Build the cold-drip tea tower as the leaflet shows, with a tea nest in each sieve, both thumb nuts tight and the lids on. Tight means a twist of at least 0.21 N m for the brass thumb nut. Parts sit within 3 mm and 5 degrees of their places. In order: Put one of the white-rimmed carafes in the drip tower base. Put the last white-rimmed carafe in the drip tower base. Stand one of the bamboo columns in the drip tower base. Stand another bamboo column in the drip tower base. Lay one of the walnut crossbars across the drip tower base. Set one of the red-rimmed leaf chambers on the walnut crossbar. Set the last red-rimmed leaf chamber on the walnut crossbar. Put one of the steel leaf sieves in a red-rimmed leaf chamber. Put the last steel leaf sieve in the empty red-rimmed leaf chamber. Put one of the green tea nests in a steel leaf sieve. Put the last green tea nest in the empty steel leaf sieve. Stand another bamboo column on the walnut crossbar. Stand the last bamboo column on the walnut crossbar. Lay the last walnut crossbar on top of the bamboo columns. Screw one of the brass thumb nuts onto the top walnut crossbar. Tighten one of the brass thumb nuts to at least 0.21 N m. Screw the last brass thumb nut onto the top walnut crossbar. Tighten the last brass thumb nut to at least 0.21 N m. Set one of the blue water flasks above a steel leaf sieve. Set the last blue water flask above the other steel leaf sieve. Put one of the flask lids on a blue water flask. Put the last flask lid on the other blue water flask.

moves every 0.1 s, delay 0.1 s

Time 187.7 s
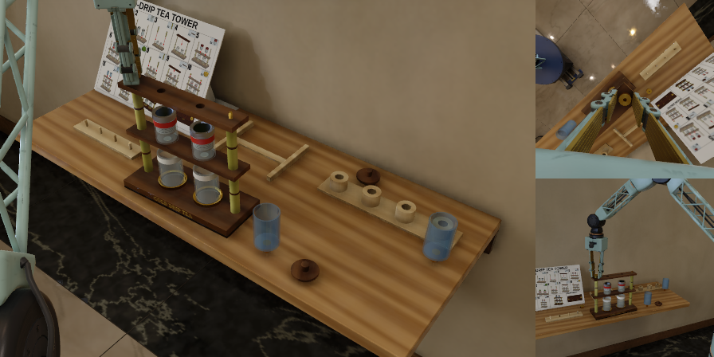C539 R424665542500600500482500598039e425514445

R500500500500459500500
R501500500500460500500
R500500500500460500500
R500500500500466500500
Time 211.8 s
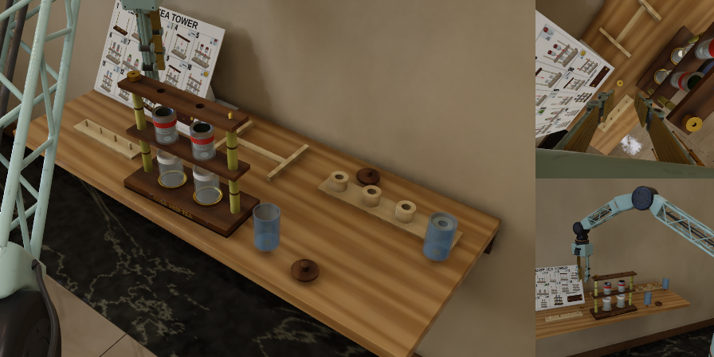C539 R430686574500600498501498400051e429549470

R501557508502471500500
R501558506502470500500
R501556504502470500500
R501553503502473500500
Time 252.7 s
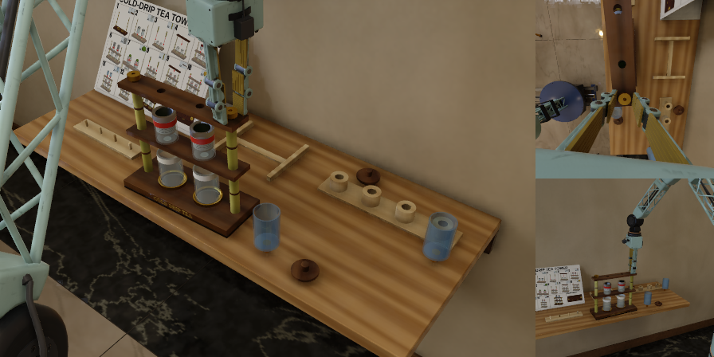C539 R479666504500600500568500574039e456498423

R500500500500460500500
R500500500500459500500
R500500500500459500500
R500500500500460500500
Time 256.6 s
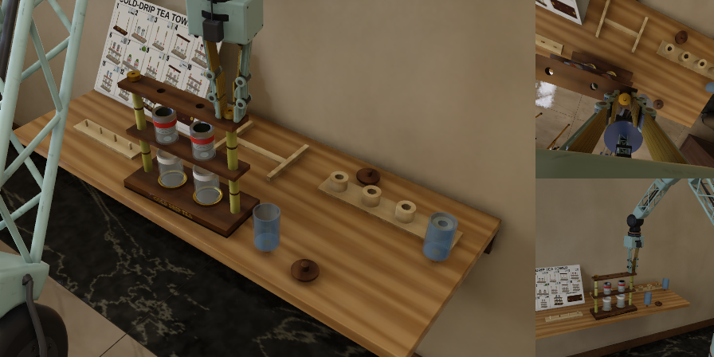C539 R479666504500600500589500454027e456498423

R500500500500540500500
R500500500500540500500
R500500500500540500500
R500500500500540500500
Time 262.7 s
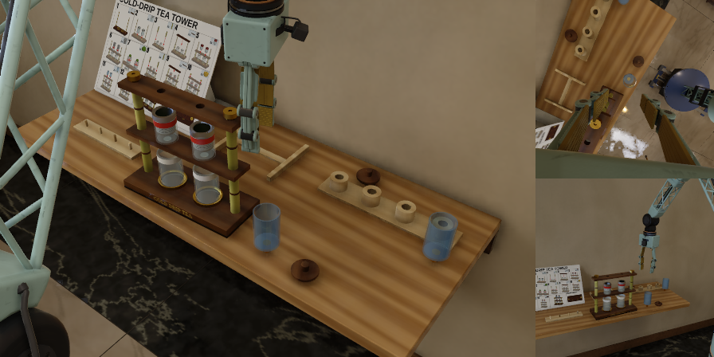C539 R495667480500600500483500402080e465491412

R505528492500469500500
R505529493500469499500
R503530495500469499500
R503530495500469499500
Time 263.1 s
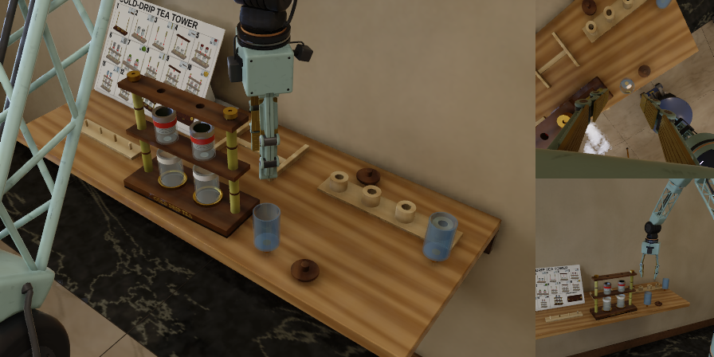C539 R497680478499600500530500405080e470497418

R502530496500469499500
R501530497500469500500
R501530499501470500500
R501528499501472500500
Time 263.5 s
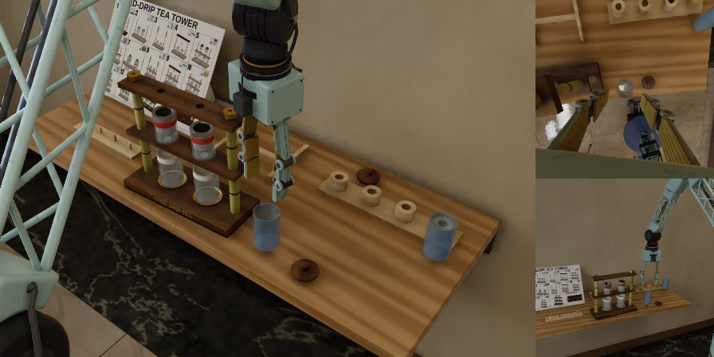C539 R497693476499600500570500429080e474505426

R500522500501481499500
R500516500500491499500
R499508499500497500500
R500502500
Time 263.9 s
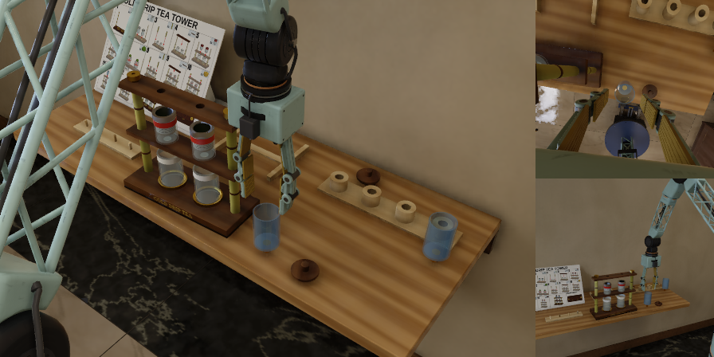C539 R497701476500600499582500443080e476509430

hold
hold
R500505500
R500510500
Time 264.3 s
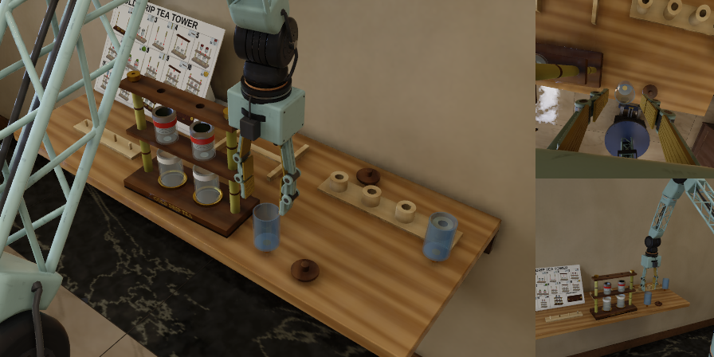C539 R497700476500600500582500443080e476509430

R500516500
R500520500
R500522500
R500521500
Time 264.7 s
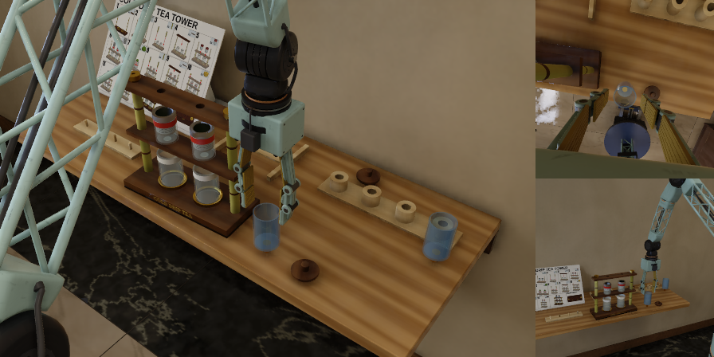C539 R498709476499600500582500443080e479516435

R500514499
R500509500
hold
R500501500
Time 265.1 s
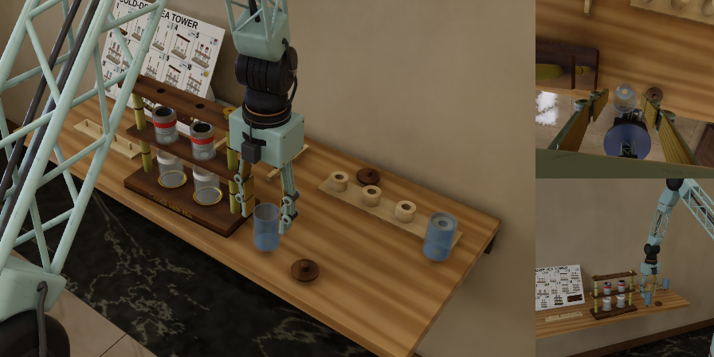C539 R497714476500600500582500443080e480519438

hold
R500500500500500500467
hold
hold
hold
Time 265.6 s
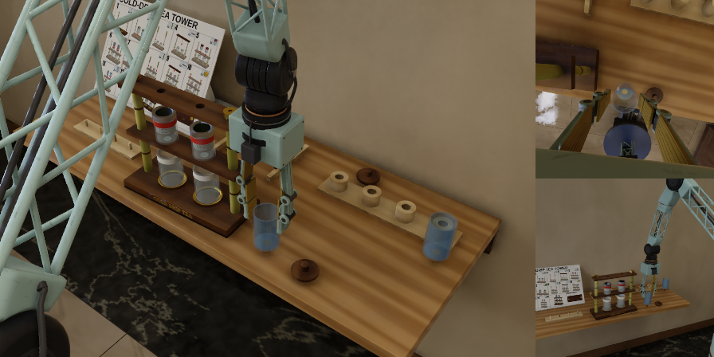C539 R498714476500600500582500443057e480519438

hold
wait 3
R500494500
R500485500
R499470500
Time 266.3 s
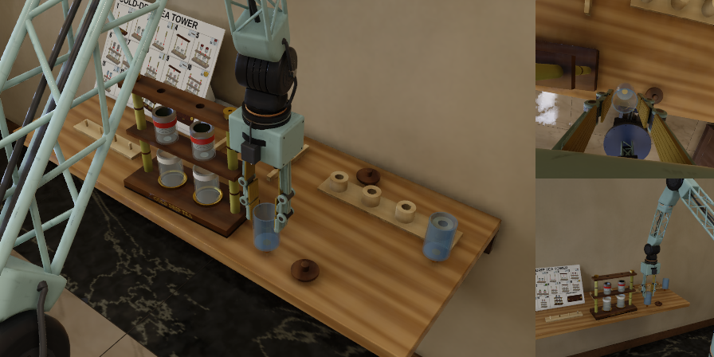C539 R498713476500600500582500443057e480518437

R499458501
R499449501
R499445502
R497444503
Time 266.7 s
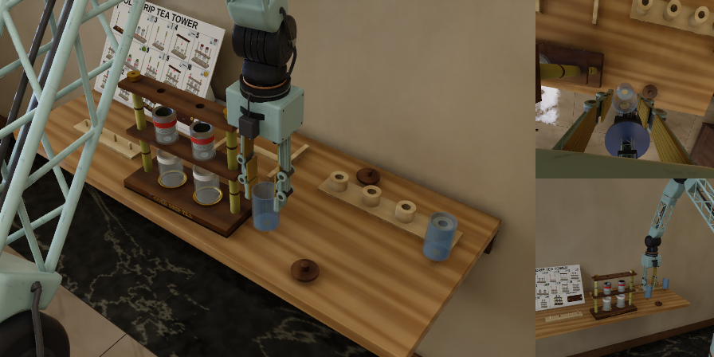C539 R497693477500600501582500443057e473503424

R496445504
R495445506
R495445508
R493445509
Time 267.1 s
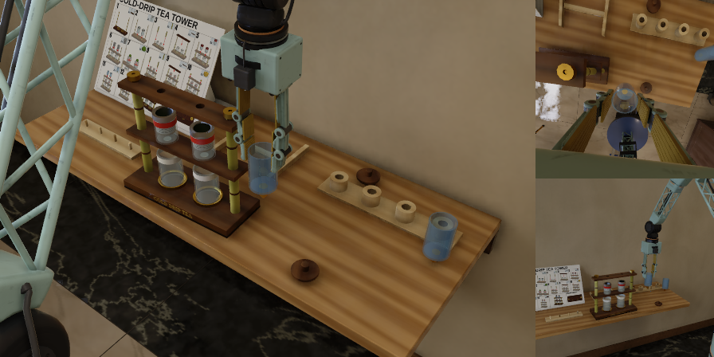C539 R496672478500600500582500443057e467493413

R491446511
R488447513
R487448516
R484450519
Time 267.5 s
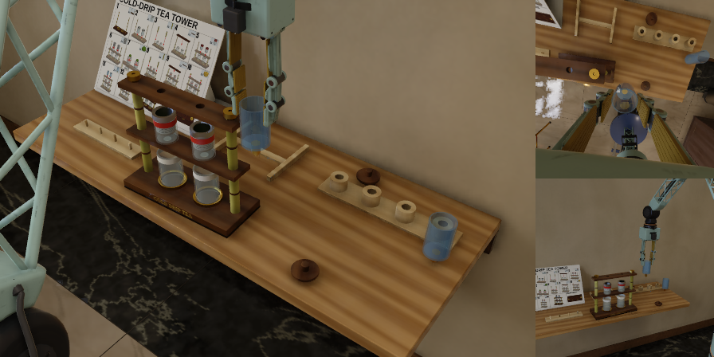C539 R491646483500600500582500443057e457483400

R481452522
R478456526
R475461530
R471467534
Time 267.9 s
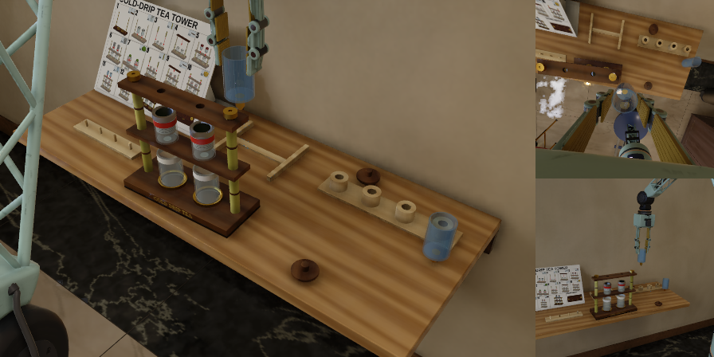C539 R484628491500600500582500443057e452480397

R468473536
R469487536
R471503534
R477525528
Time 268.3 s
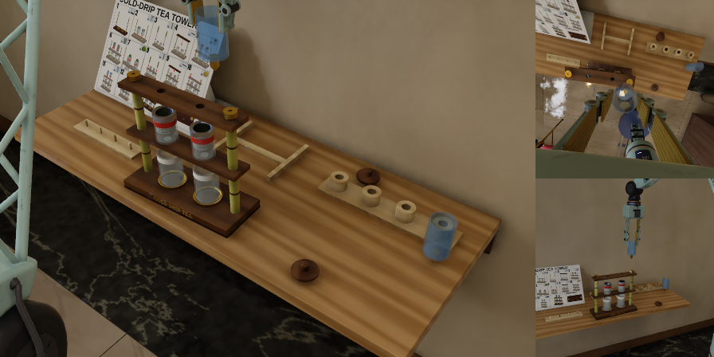C539 R471616506501600499582499443057e446482403

R483541520
R490548512
R495545505
R498533501
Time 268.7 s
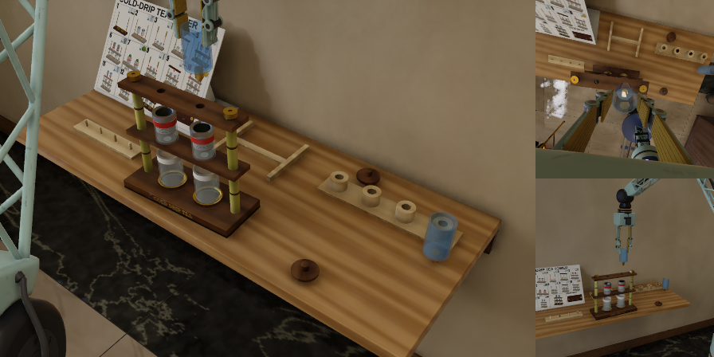C539 R463634515500600498582499443057e445491416

R500521500
R500509500
hold
hold
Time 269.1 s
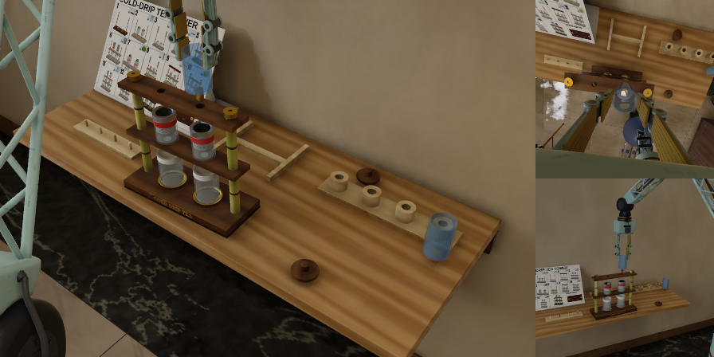C539 R463641515500600500582500443057e445492418

hold
R500504500
R500508500
R500511500
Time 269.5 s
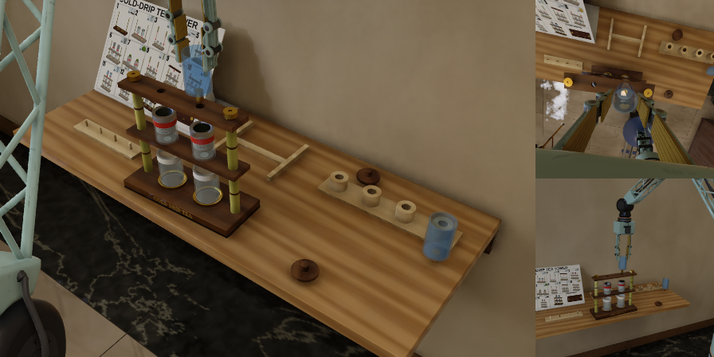C539 R463643515500600500582500443057e445492419

R500513499
R500515500
R500515500
R500512500
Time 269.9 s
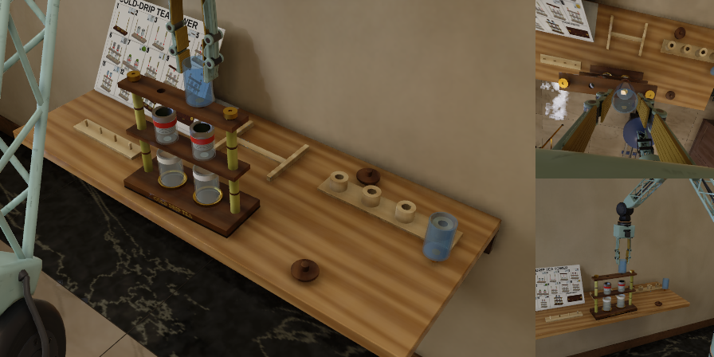C539 R463650515499600500582500443057e446495422

R500507500
R500503500
hold
hold
R500501500500500500516
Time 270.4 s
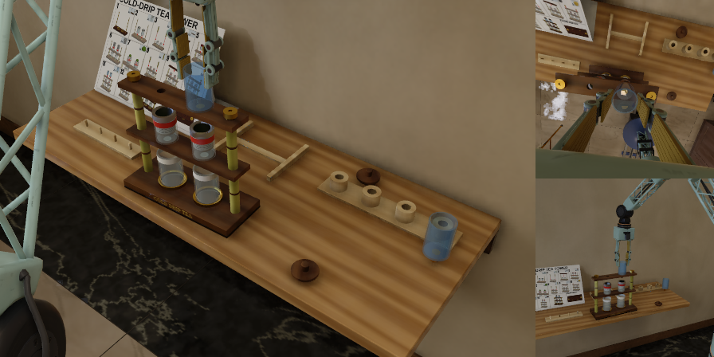C539 R463652515500600500582500443057e446495423

hold
hold
hold
hold
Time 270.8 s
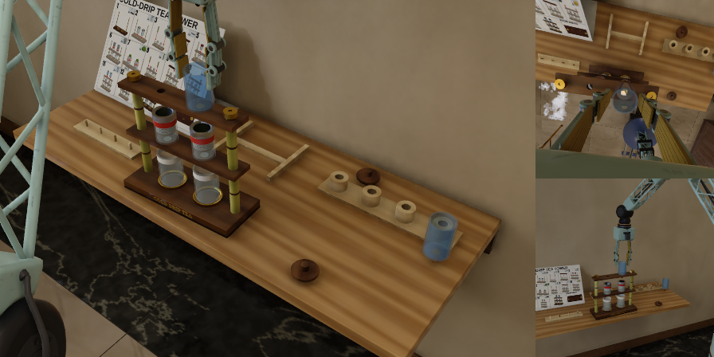C539 R463652515500600500582500443073e446495423

hold
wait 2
R500494500
R500486500
R500476499
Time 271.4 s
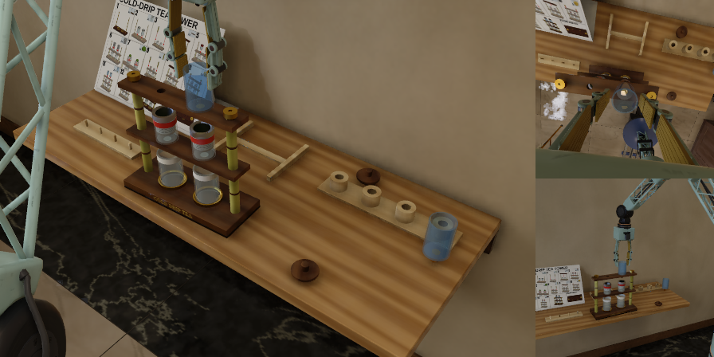C539 R463651515500600500582500443074e446495423

R502471499
R512473496
R524481492
R537492487
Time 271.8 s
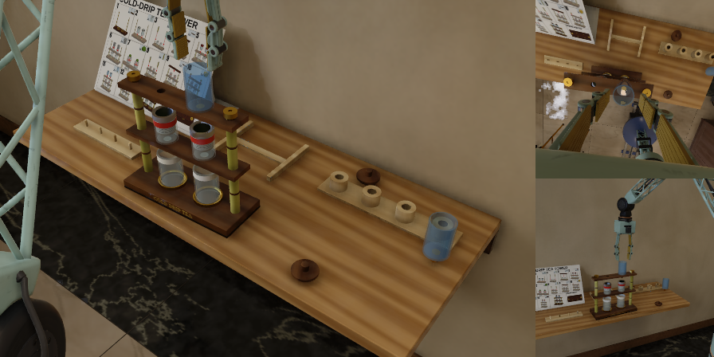C539 R466639514500600500582500443074e447490415

R545499483
R550504482
R551507482
R550509482
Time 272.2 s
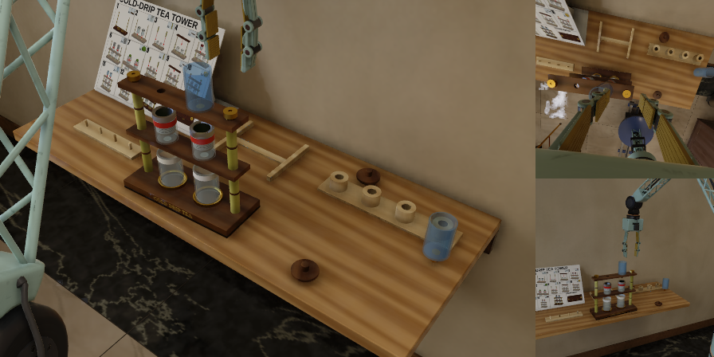C539 R483638507499600500582501443074e455490412

R550511482500500499503
R549512482500500498503
R549513482
R548513482
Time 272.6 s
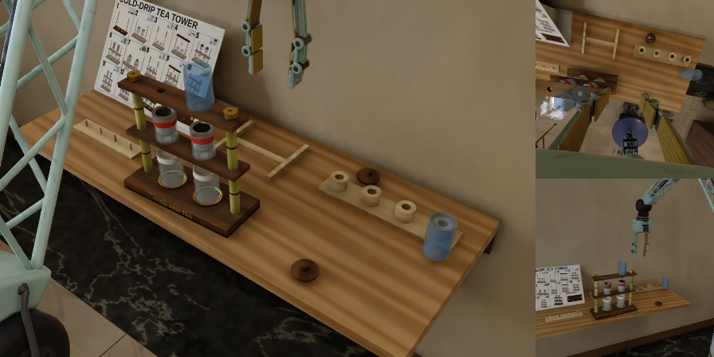C539 R504643499498600501582502443076e466491410

R549514482
R548515482
R548515483
R548516483
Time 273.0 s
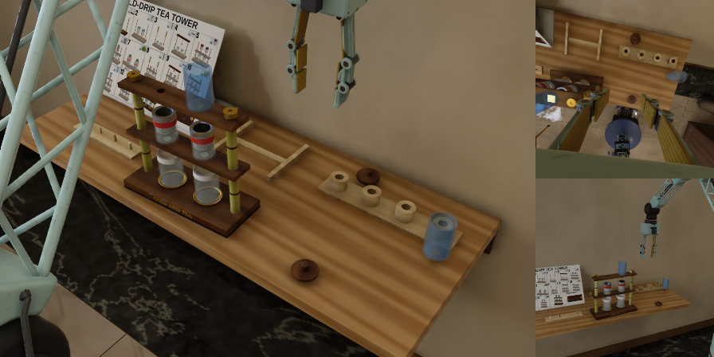C539 R528650491498600501582502443077e481495409

R548517483
R547518483
R546520483499500498503
R546522484
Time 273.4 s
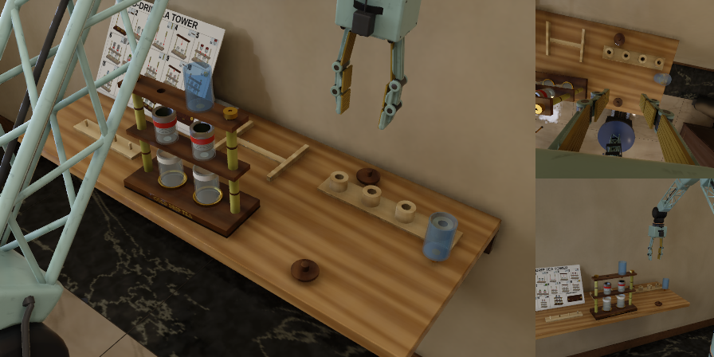C539 R546656484498600500582502443077e491500409

R546524484500500498504
R544526484
R542529485
R540532486
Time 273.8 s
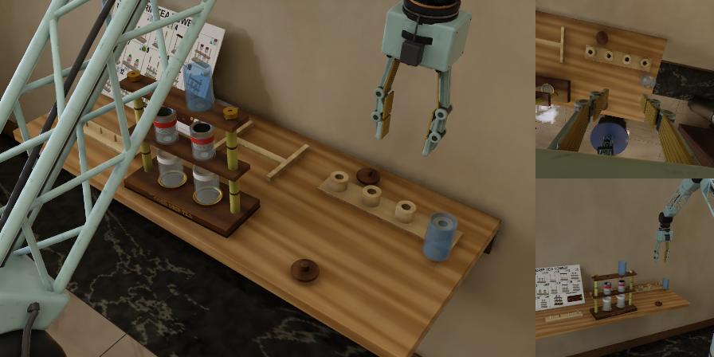C539 R568668476498600500582502443081e508510409

R537536487
R532540489
R527544491
R519544494
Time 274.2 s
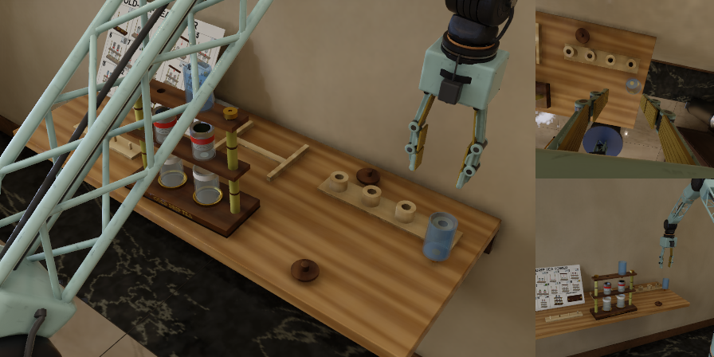C539 R581681471498600500582502443081e518519410

R511541496
R504531499
R500519500
R499508501
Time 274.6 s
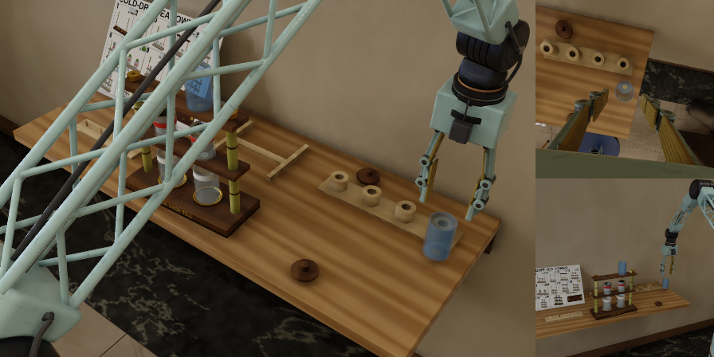C539 R587699468498600500582501443081e527530414

hold
hold
hold
R500505501
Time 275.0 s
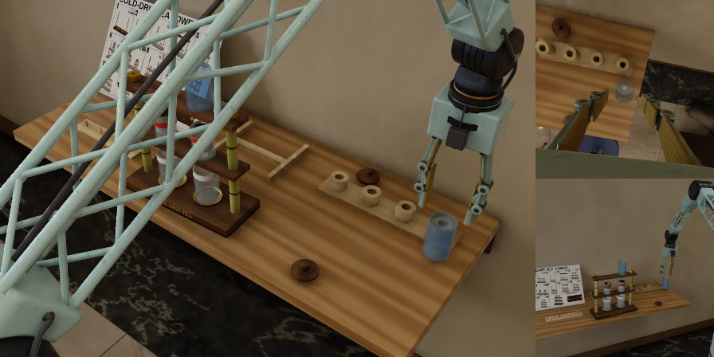C539 R587700468500600500582500443081e527530414

R500510500
R500516500
R500520500
R500523501
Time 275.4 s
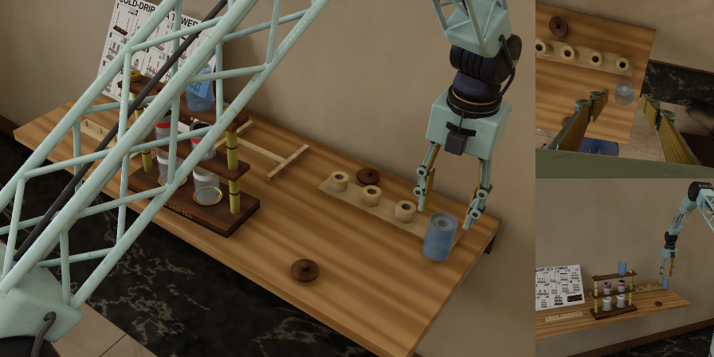C539 R587704469500600500582500443081e528533415

R500521500
R500514500
R500509500
hold
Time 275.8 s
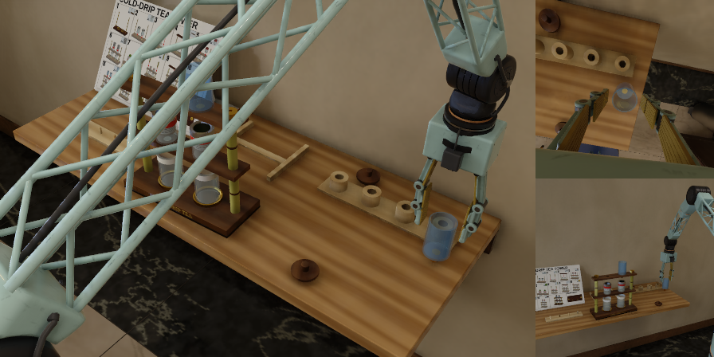C539 R587713469499600500582500443081e531538418

hold
hold
R500500500500500500467
hold
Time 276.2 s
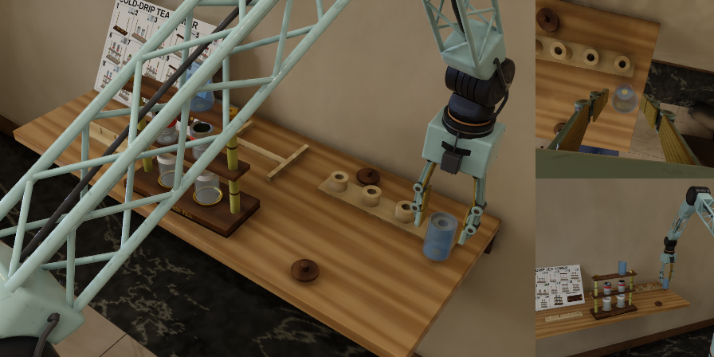C539 R587714469500600500582500443081e531539418

hold
hold
hold
hold
